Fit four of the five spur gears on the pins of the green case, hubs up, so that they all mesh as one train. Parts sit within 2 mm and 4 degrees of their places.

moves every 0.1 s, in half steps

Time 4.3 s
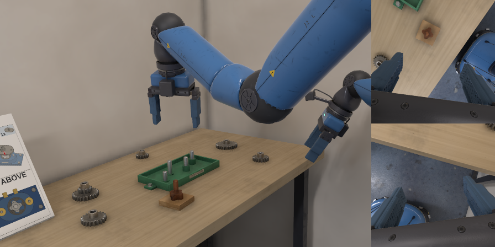C515 R584608535451586517525495597094e646568453 L492572499502599517594504466094e535543430

hold
B501500500
B503499499
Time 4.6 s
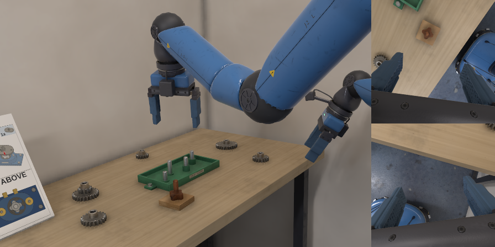C515 R584608535451586517525495597094e646568453 L492572500502599517594504466094e535543430

L500500500 B507499497
B510499495
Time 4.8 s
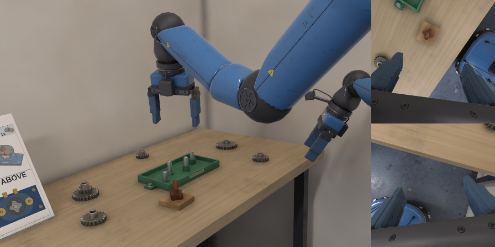C515 R584607536451586517525495597094e645568454 L491572501502599517594504465094e535543432

B513498494
B516497493
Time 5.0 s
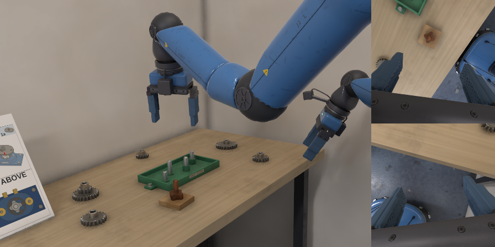C515 R583608539451586518526495596094e644568456 L490572504502599517593504465094e533543434

B520497492
B522496490
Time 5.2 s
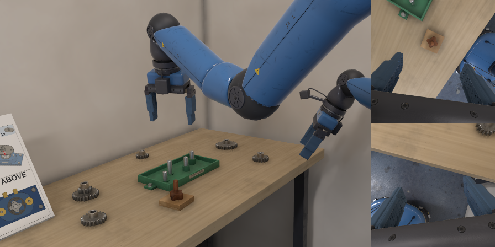C515 R582608541451586518527495596094e641568459 L489572508502599517593504464094e530543439

B524496489
B526496488
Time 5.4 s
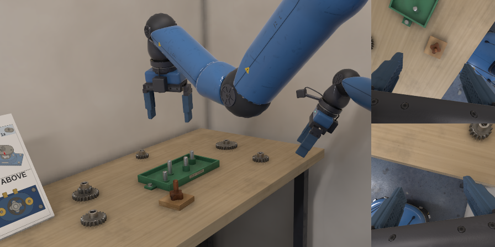C515 R581608546452586519529495596094e639568463 L487572514503599517592504462094e527543445

B529495487
B531494486
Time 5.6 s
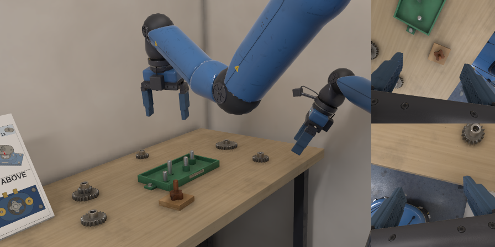C515 R579608553452586520531495595094e636568467 L485572523503599517592504460094e524543451

B532494486
B534495485
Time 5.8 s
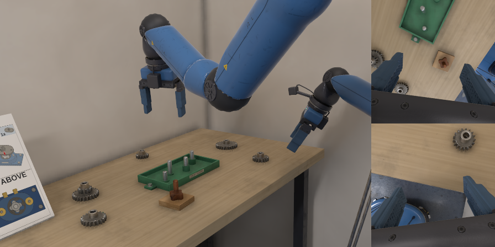C515 R578608559453586521533495594094e632568473 L482572532503599517591504458094e520543459

B535494484
B536494484
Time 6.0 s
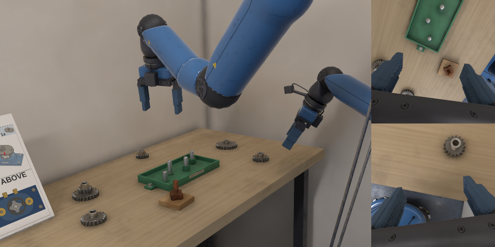C515 R576608567453586522535495593094e628568478 L480572541504599516590504456094e516543468

B536494484
B536494484
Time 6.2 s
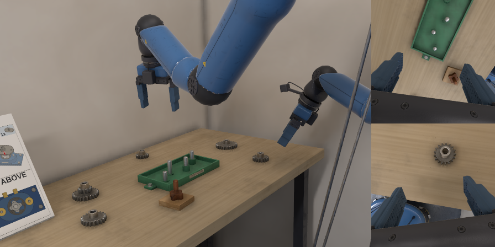C515 R574608574454586523538495593094e624568484 L478572551504599516588504453094e512543476

B536494484
B536494484
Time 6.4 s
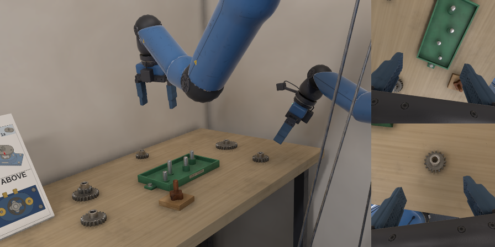C515 R573608581454586524540495592094e621568490 L476572561505599516587504451094e508543485

B535494484
B534494484
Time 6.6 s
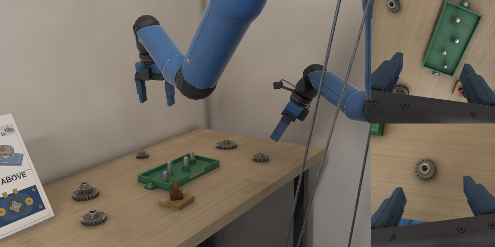C515 R572608588455586526542495591094e618568496 L474572571505599516586504449094e505543494

B533494485
B532494486
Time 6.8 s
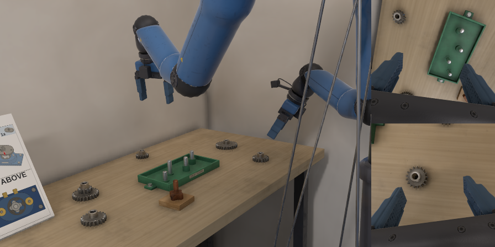C515 R571608595456586527544495589094e615568502 L473572580505599516585504447094e502543503

B530495487
B528496488
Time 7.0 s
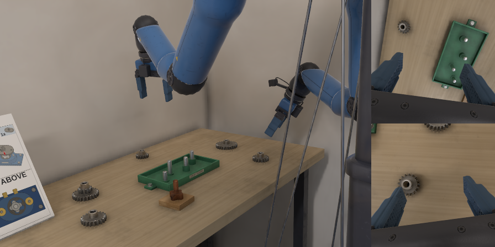C515 R571608602456586527546495589094e612568508 L472572588506599516584504445094e499543511

B525496489
B523496490
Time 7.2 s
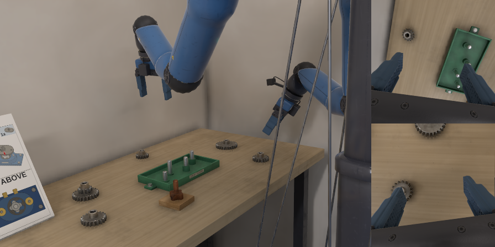C515 R570608607457586528548495588094e610568512 L472572595506599516583504444094e497543517

B520497491
B518497492
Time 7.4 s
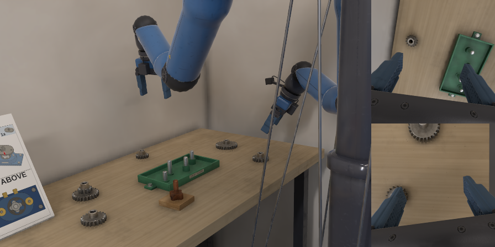C515 R570608610457586529549495587094e608568516 L471572600506599516582504443094e495543523

B515497493
B512498494
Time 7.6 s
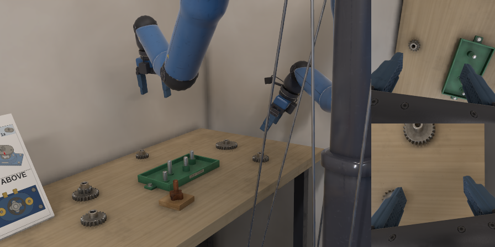C515 R570608615458586529550495586094e607568519 L471572605506599516581504442094e494543527

B508499496
B505499498
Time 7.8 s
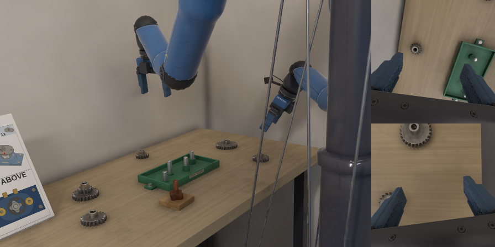C515 R570608617458586530551495586094e607568520 L471572608507599515581504441094e494543529

hold
hold
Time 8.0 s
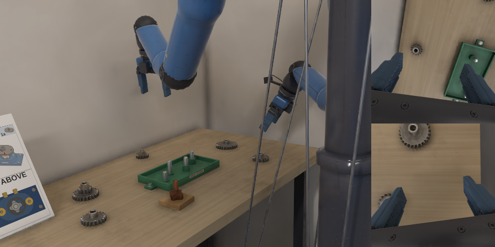C515 R570608617458586530551495586094e606568521 L471572609507599515581504441094e494543530

R501498498
hold
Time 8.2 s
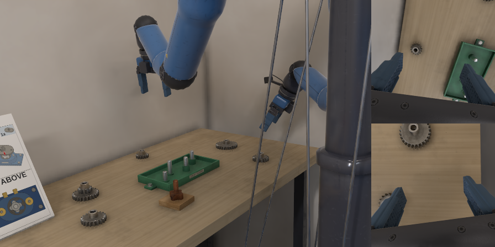C515 R570608617458586530551495586094e606568521 L471572608507599516581504441094e494543529

hold
hold
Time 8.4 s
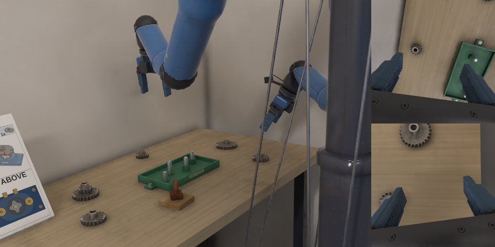C515 R570608616458586530551495586094e606568521 L471572608507599516581504441094e494543529

L496510501502498499460
L492520500503496497460
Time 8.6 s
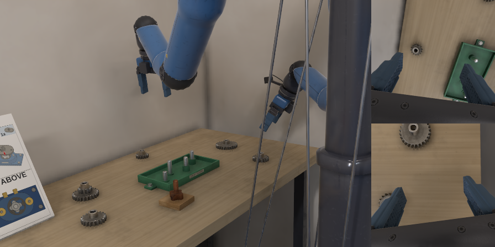C515 R570608617458586530551495586094e606568521 L471573608507598516581504442094e494544529

L485538500505492496460
L480556502507488496500
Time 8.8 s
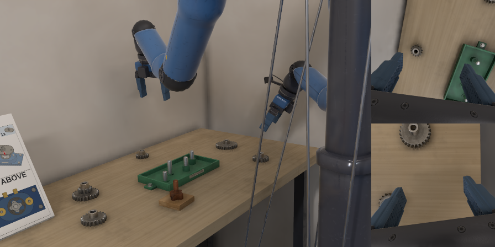C515 R570608617458586530551495586094e606568521 L469577609508598518583504444094e493545528

L473574501508486493500
L468584503510484491466
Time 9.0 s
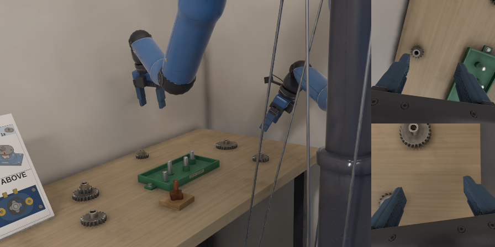C515 R570608617458586530551495586094e606568521 L467583609509598520585504447073e492547525

L466588506512482490500
L468586505512482492500
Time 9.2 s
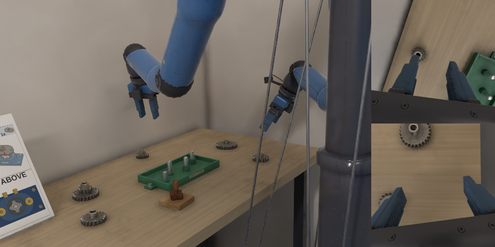C515 R570608617458586530551495586094e606568521 L463595609512596526589502455046e491548523

L471576502511484495500
L478564502509486495500
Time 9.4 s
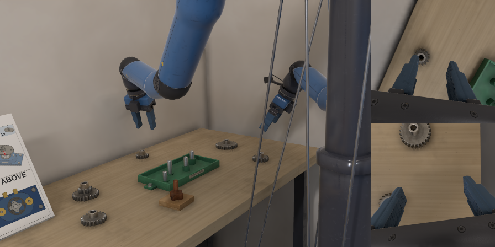C515 R570608617458586530551495586094e606568521 L459604610512595530592501460046e490549521

L484544501507490496500
L490526501503494497500
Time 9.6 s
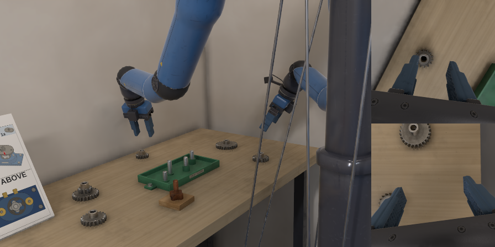C515 R570608617458586530551495586094e606568521 L458610610513593533593500464046e489549521

L494512502502498499500
L498502501
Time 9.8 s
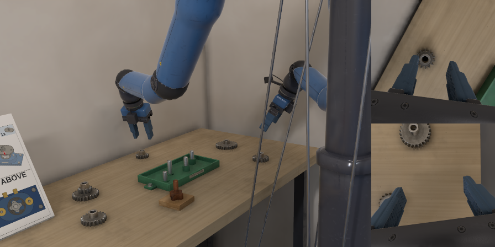C515 R570608617458586530551495586094e606568521 L457611610513593534594500465046e488548521

hold
hold
hold
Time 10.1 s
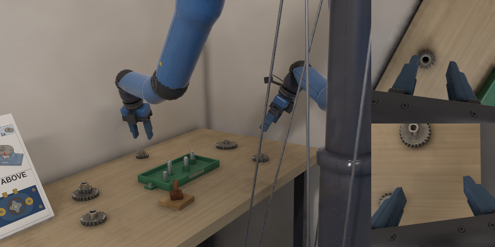C515 R570608617458586530551495586094e606568521 L457611610513593534594500465046e488548521

L499504502
L496514507
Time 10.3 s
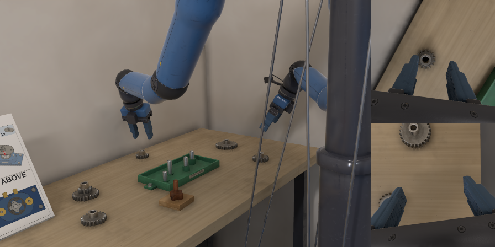C515 R570608617458586530551495586094e606568521 L457612610513593534594500465046e488548521

L492528515
L489538518
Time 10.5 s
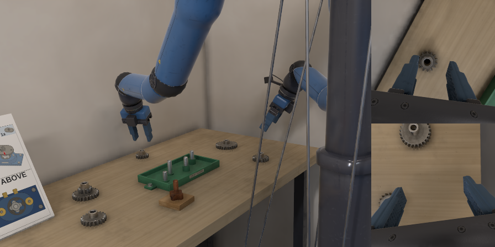C515 R570608617458586530551495586094e606568521 L456615612513593534594500465046e487546523

L491546511
L495546504
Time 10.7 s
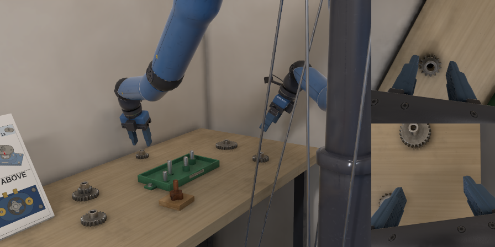C515 R570608617458586530551495586094e606568521 L455618613513593534594500465046e485542526

L498534501
L500518500500500500460
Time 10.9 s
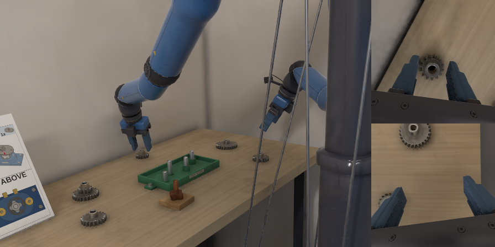C515 R570608617458586530551495586094e606568521 L454624613513593534594500465046e484540529

L502508499500500500460
L500504500500500500460
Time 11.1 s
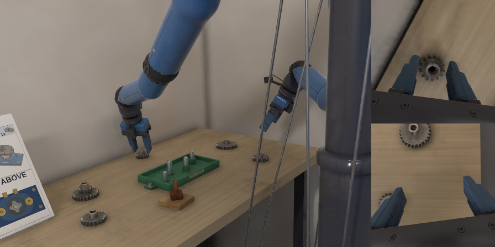C515 R570608617458586530551495586094e606568521 L455625613513593534594500465046e483539530

L500502500
L500500500500500500466
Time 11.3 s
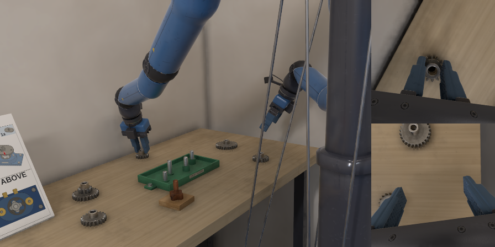C515 R570608617458586530551495586094e606568521 L454625613513593534594500465023e483538530

hold
hold
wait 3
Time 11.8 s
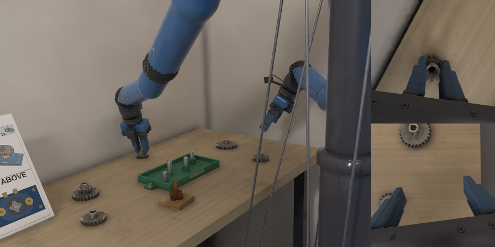C515 R570608617458586530551495586094e606568521 L454625613513593534594500465023e483538530

L500490500
L501476498
